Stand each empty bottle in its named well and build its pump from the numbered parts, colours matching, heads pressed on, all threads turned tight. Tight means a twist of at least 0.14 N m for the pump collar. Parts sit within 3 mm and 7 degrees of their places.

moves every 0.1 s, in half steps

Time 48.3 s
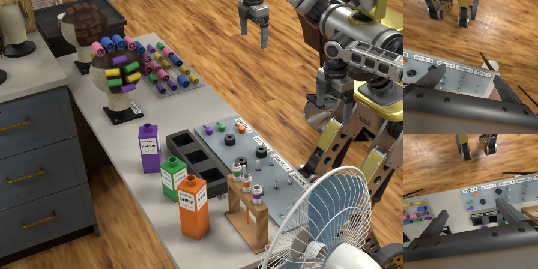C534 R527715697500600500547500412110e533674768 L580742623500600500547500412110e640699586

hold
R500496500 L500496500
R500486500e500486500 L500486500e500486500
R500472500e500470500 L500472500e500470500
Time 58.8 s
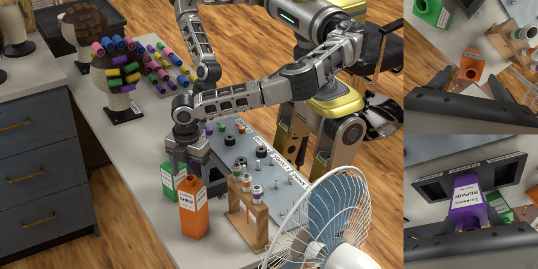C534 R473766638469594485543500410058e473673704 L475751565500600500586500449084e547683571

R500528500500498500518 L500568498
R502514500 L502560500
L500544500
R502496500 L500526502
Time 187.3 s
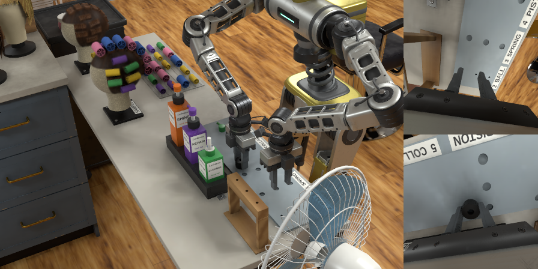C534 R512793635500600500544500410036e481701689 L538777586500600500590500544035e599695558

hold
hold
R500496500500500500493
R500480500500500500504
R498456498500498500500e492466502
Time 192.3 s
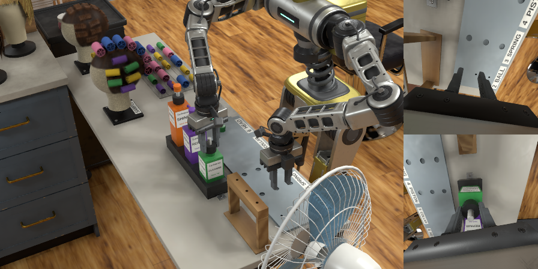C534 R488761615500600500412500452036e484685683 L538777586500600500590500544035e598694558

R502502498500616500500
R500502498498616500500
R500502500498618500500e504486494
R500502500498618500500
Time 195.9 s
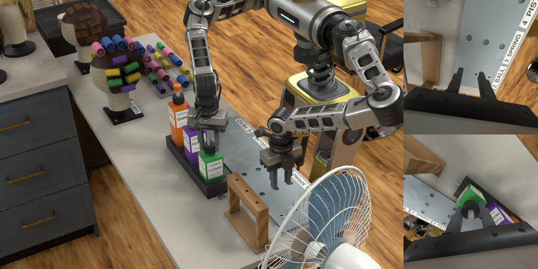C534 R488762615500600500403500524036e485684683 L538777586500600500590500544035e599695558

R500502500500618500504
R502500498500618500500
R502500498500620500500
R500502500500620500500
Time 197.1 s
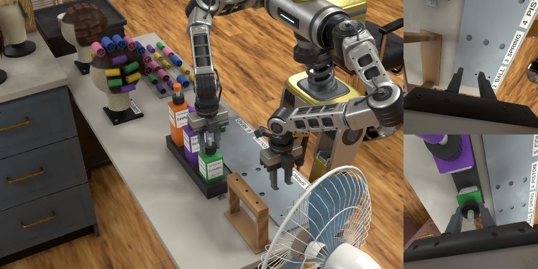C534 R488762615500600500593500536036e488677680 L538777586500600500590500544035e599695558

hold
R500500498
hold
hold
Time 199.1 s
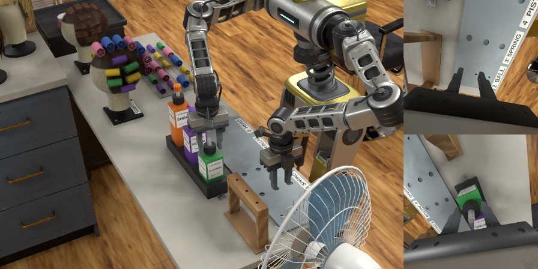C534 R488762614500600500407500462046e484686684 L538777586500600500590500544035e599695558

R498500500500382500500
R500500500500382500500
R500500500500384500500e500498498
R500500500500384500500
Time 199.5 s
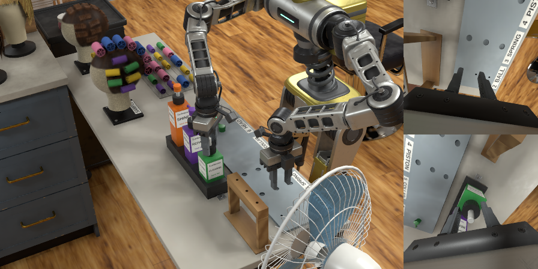C534 R488762614500600500470500405046e484688684 L538777586500600500590500544035e599695558

R500500500500382500500
R500500500502382500500
R500500500502384500500
R500500500500384500500
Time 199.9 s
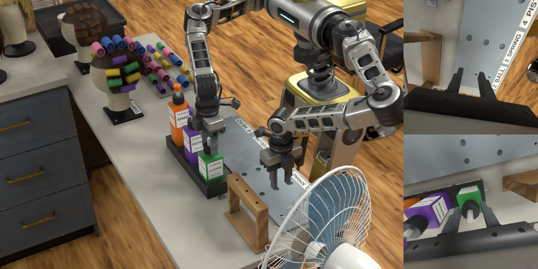C534 R488762614500600500554500416046e484689684 L538777586500600500590500544035e599695558

R500500500500382500500
R500500500500386500500
R500500500500406500500
R500500500500438500485
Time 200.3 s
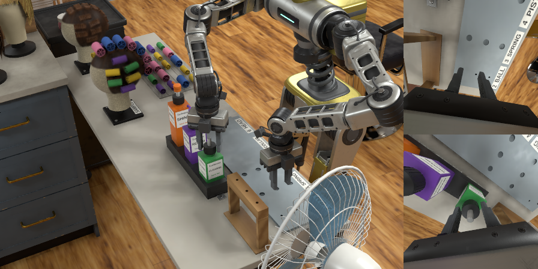C534 R488762614500600499597500476045e483690685 L538777586500600500590500544035e599695558

R500500500500496500500
R500502500500550500500
R500502500500588500500
R500502498500606500493
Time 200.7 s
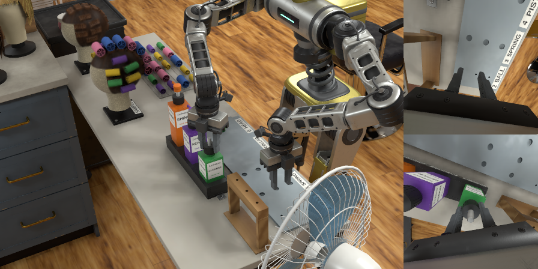C534 R488762615500600500579500439036e483690684 L538777586500600500590500544035e599695558

R500502498500614500504
R500502500500614500500e502490498
R500502500500614500500
R500502500500614500500
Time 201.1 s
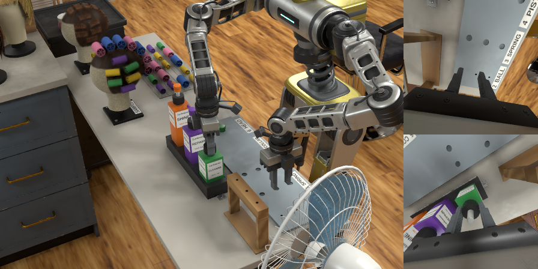C534 R488762614500600501506501400036e484688684 L538777586500600500590500544035e599695558

R500502500498614500500
R500502500498614500500
R500502500500614500500
R500502498500614500500
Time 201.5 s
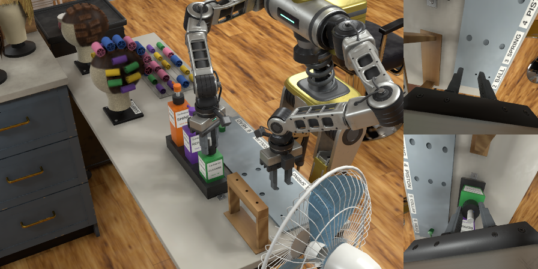C534 R488762614500600500428500430036e484687683 L538777586500600500590500544035e599695558

R500502500500616500500
R500502500500616500500
R500502500500614502500
R500500500500614502500e504484498
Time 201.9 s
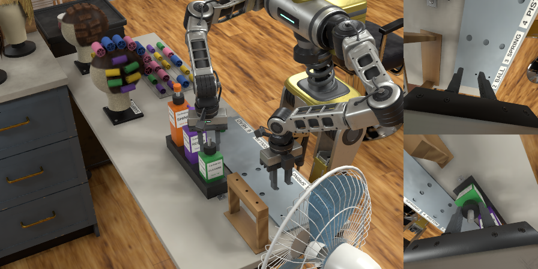C534 R488762615500600500400500509036e484686683 L538777586500600500590500544035e599695558

R500502500500614500500
R500502498500614500500
R500502498500614502500
R500502500500614502500
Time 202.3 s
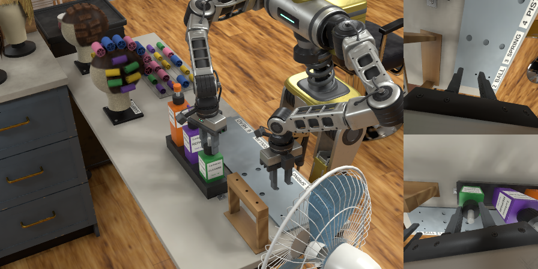C534 R488763614500600500442500581036e485684682 L538777586500600500590500544035e599695558

R500502500500614500500
R500502500500614500500
R500502500500614500500
R500502500500614500500
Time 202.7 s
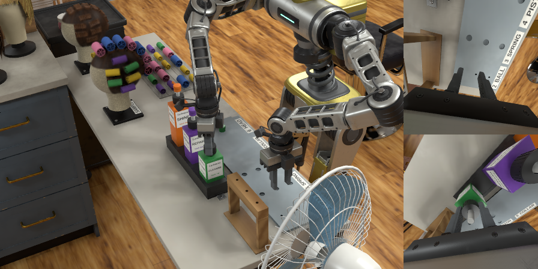C534 R488763615500600500512500599036e486682682 L538777586500600500590500544035e599695558

R500502498500616500500
R500500498500612500500
R500500498500594502500
R500500498500570500500
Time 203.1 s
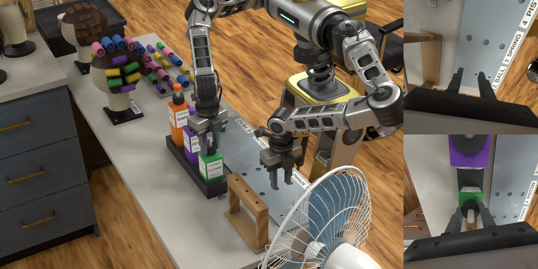C534 R489763614500600500582500557036e487680681 L538777586500600500590500544035e599695558

R498500500500540500500
hold
hold
R498498502500504500514 L492500518
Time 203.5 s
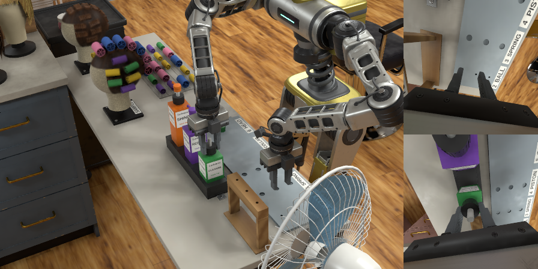C534 R489763614500600500587500549036e487679680 L538777586500600500590500544035e599695558

L481502543
R498496502 L468504579
R498492500 L457506607
R500478500e502480502 L449508623
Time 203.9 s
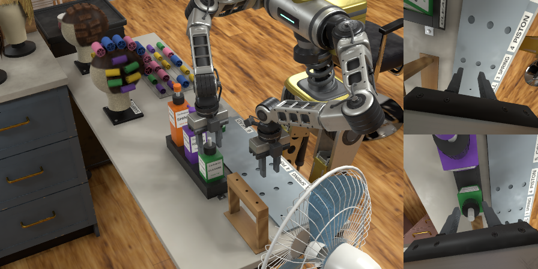C534 R488761614500600500588500547050e487679681 L530778605500600500590500544035e584699558

R498462504 L449508629
R490448518 L449506629e365538554
R479440539 L447506629
R466426567 L445506631
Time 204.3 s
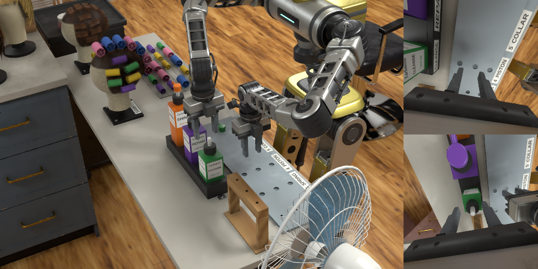C534 R485749620500600500588500547050e485670686 L519779634500600500590500544035e555708569

R454416591 L447508631
R447412605 L449508631
R443418610 L449510631
R441428614 L449512631
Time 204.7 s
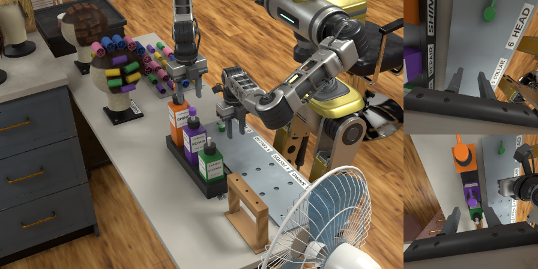C534 R473731643500600499588501547050e477656709 L507782662500600500590500544035e534716592

R439444620 L449512627
R435476626 L455514615
R433510628 L463516595
R433538626 L474518561
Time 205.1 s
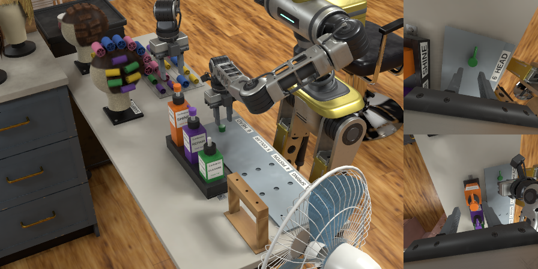C534 R459728670500600499588500547050e475654736 L498785685500600500590500544035e524719617

R437552622 L487518528
R441564614e500552592 L494514508
R447568603e502562582 L498508502
R462560571e501556556 L500504500
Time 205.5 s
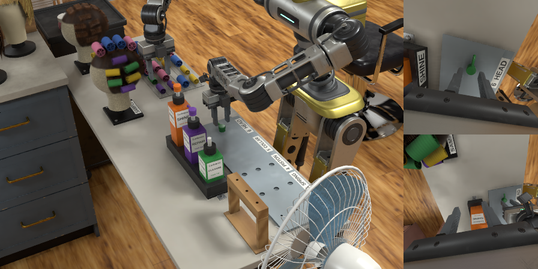C534 R447742694500600499588500547050e474665756 L497787687500600500590500544035e524720622

R479546539e499540526
R492526512e498516506
R498508502
hold
hold
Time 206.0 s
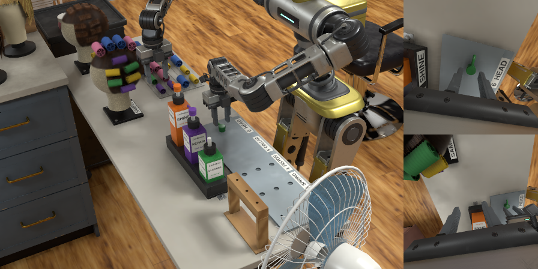C534 R445746697500600500588500547050e474670760 L497787687500600500590500544035e524720621

L500514500
L500528500
L500532500
L500528500
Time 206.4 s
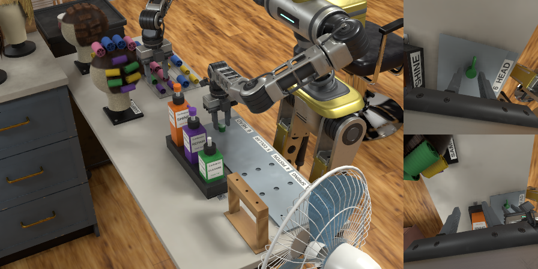C534 R445746697500600500588500547050e474670759 L497792687500600500590500544035e525722622

L500518500
L500508500500500500465
hold
L500502500
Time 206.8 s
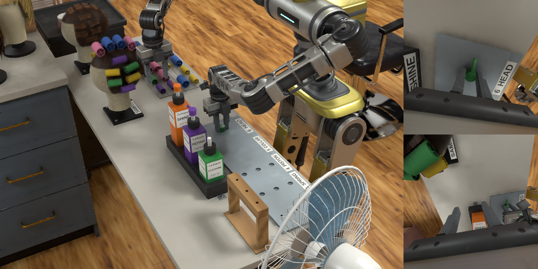C534 R445746697500600500588500547050e474670759 L497794687500600500590500544023e526723623

hold
L500498500
L500480498
L498454492
L495424464
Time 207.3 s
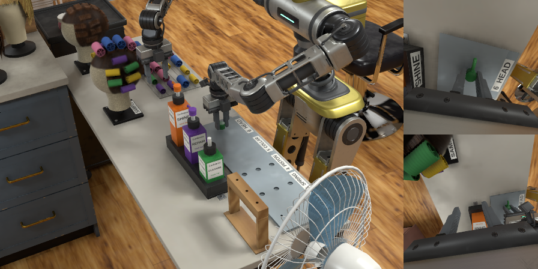C534 R445746697500600500588500547050e474670759 L497790687500600500590500544023e525721621

L492404432
L488400406
L485408390
L485416382
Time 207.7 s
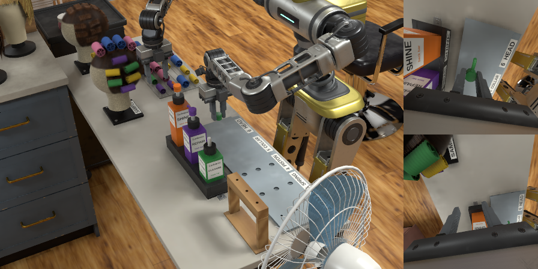C534 R445746697500600500588500547050e474670759 L495771671499600500590500544023e525710602

L485420378
L485424376
L485428374498502498500
L485430374
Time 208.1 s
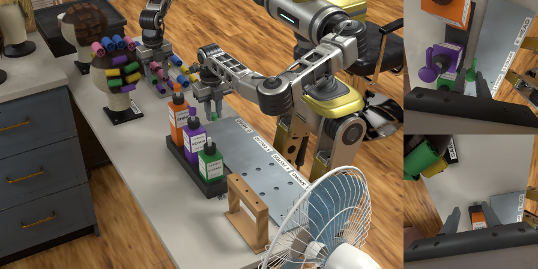C534 R445746697500600500588500547050e474670759 L492752641500600500590500544023e535699583

L485434376
L487448394500500500500
L490466418
L493488448
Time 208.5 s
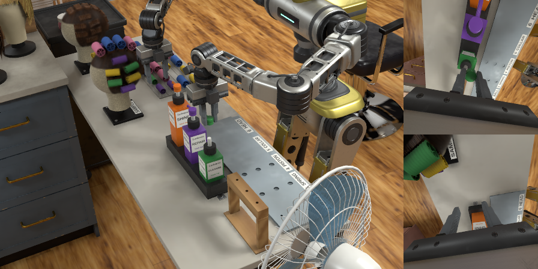C534 R445746697500600500588500547050e474670759 L489741618500600500590500543023e545693573

L495502474
L498508492
L500508498
hold
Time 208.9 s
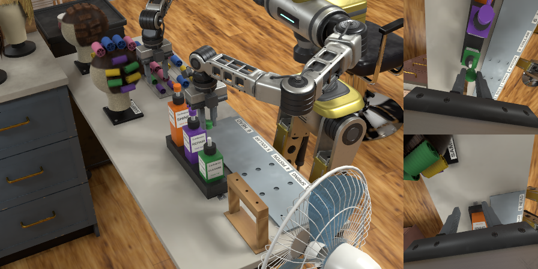C534 R445746697500600500588500547050e474670759 L488742615500600500590500543023e546693572

hold
hold
L498516502
L498532502
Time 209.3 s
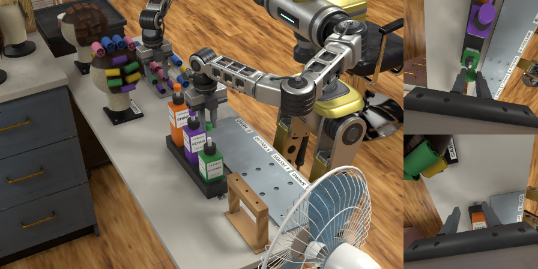C534 R445746697500600500588500547050e474670759 L488744615500600500590500543023e546694572

L500540500
L500540500
L500532500
L500524500
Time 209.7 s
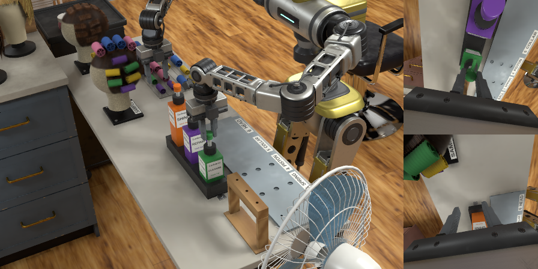C534 R445746697500600500588500547050e474670759 L488751615500600500590500543023e546697572

L500520500
L504524500
L504528500
L504532498
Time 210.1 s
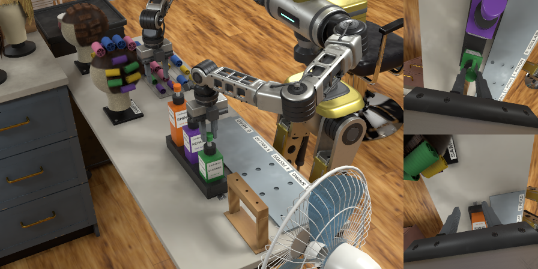C534 R446746697500600500588500547050e474670759 L488753615499600500590501543023e546698572

hold
hold
L502516498
L502510498500500498508
L500506498
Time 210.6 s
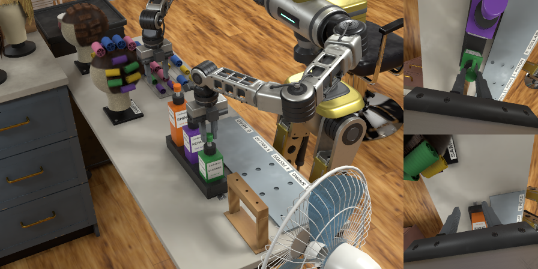C534 R446747697500600500588500547050e474670759 L488753615499600500590501543023e546698572

L500502500500500498512
L500500500
hold
L500494500
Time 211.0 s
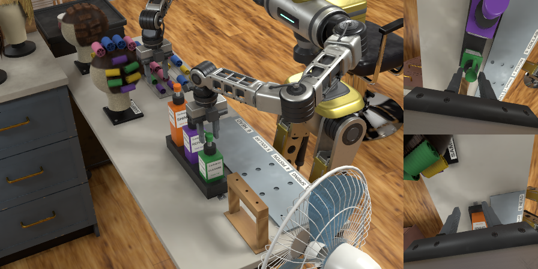C534 R445746697500600500588500547050e474670759 L488753615500600500590500543035e546698572

L500492500
L500478500
L504460498
L526442487
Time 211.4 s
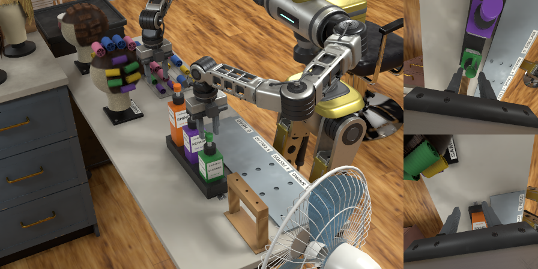C534 R445746697500600500588500547050e474670759 L488748615500600500590500543035e546696572

L551432477500500500525
L571432468
L577444466
L555476475
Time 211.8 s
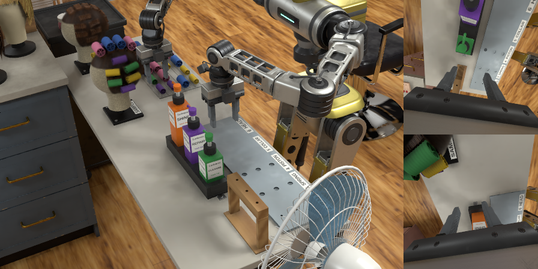C534 R445746697500600500588500547050e474670759 L502734608500600500590501543060e558690564

L530504487
L512510496
hold
L500502500
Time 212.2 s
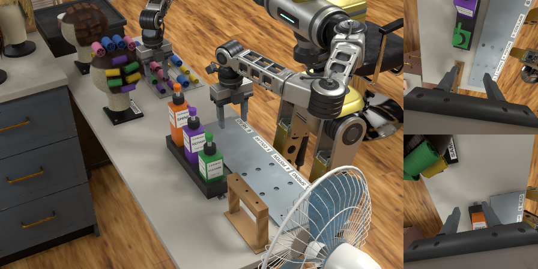C534 R445746697500600500588500547050e474670759 L506735607500600500590500543060e562690563

hold
hold
hold
hold
